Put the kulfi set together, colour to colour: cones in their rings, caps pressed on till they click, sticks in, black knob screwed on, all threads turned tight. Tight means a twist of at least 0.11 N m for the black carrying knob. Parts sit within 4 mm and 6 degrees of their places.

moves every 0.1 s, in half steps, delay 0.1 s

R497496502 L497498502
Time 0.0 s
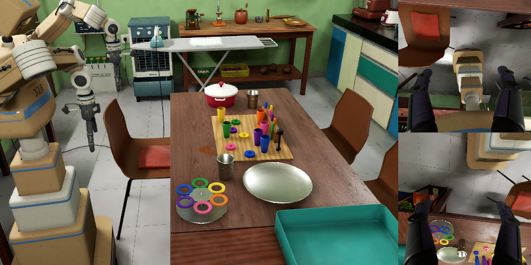C528 R401655532500600500483500598126t500426646i500574647e386566484 L411631613500600500518500402126t500575646i500426647e364557644

R497492502e506506498 L497494502
R497480502e513512494 L497482502e498482497
R498466501e516508492 L497466502e495464496
R498452501e516498495 L495450503e492452495
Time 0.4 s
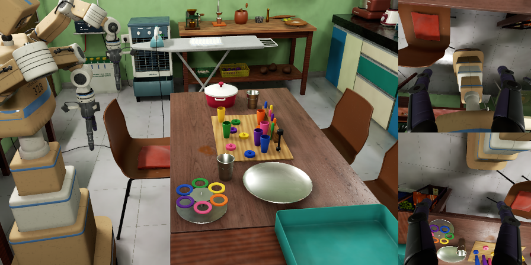C528 R401653532500600500483500598126t500426646i500574647e387567483 L411628613500600500518500402126t500575646i500426647e364556644

R497440502e514488496 L494440502e490446492
R497444502e509480499 L497444502e493450493
R497450502e506468501 L497450502e496454493
R497454502e504462502 L497454502e498456494
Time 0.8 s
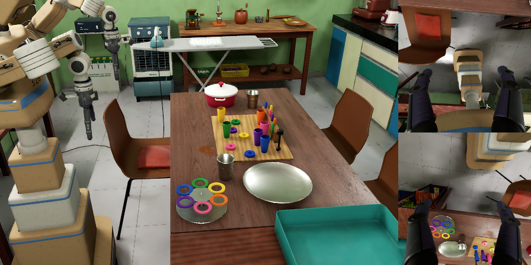C528 R401642532500600500483500598126t500426646i500574647e389565482 L411617613500600500518500402126t500575646i500426647e361544643

R497452502e501458502 L497454502e497456495
R497452502e501458502 L497454502e497456495
R497454502e501458502 L497456502e498456497
R497464502e504462502 L495466503e503460501
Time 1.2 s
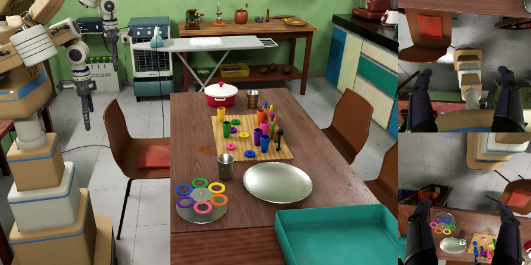C528 R400633532500600500483500598126t500426646i500574647e389556482 L411608613500600500518500402126t500575646i500426647e360534643

R497478502e504476502 L497478502e503472501
L497492502
hold
R498496501
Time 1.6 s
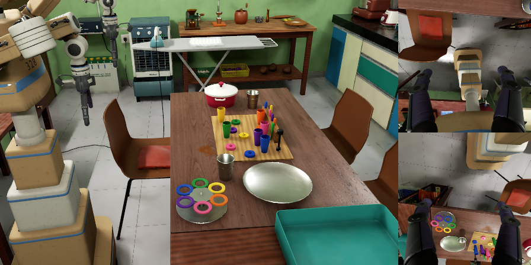C528 R400629532500600500483500598126t500426646i500574647e390550482 L411605613500600500518500402126t500575646i500426647e360528643

hold
hold
B501499496
B505496487
B511492473
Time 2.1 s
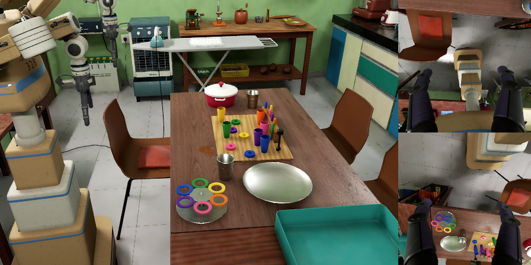C528 R400629532500600500483500599126t500426646i500574647e389551482 L411605613500600500518500402126t500575646i500426647e361528643

B516488459
B520484448
B524480437
B527477428
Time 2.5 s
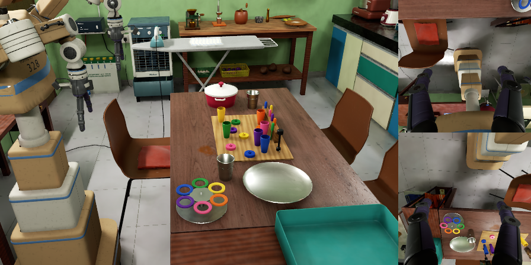C528 R401629520500600500493500600126t500426646i500574647e385551471 L420605599500600500507500400126t500575646i500426647e373528634

B528476424
B530475421
B530475420
B529476423
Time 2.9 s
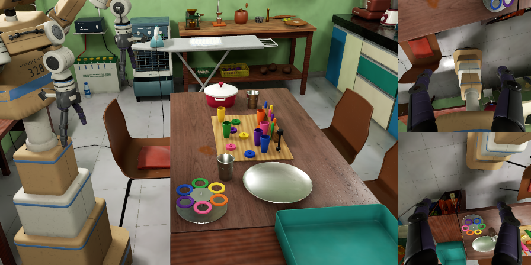C528 R398629494500600500515500599126t500426646i500574647e371551450 L434605567500600500486500401126t500575646i500426647e395528612

B527478427
B524480436
B520483447
B517487458
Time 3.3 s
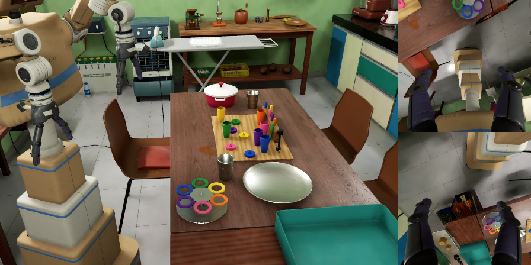C528 R390629470500600500535500594126t500426646i500574647e355550433 L440605535500600500466500406126t500575646i500426647e411528587

B511492471
B505496485
B504501493
B507509493
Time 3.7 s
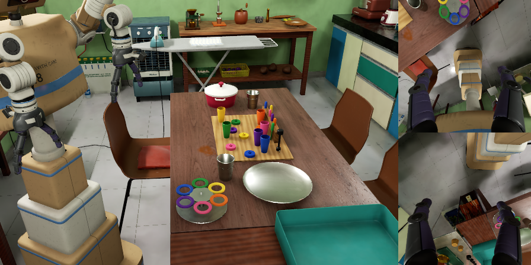C528 R384629461500600500543500590126t500426646i500574647e346550427 L440605520500600500457500410126t500575646i500426647e416527575

B514517485
B521524477
B527531470
B533538464
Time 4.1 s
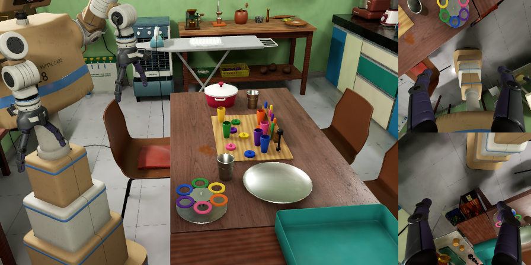C528 R388629463500600500547500588126t500426646i500574647e349550430 L446604520500600500454500411126t500575646i500426647e425528575

B538543459
B541546456
B542547455
B543547454
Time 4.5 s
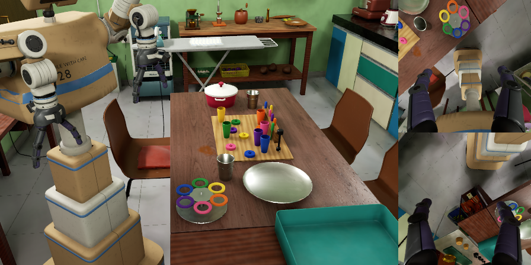C528 R398629467500600500557500582126t500426646i500574647e356550439 L463604517500600500444500417126t500575646i500426647e447528574

B544548453
B540545456
B538543459
B534538463
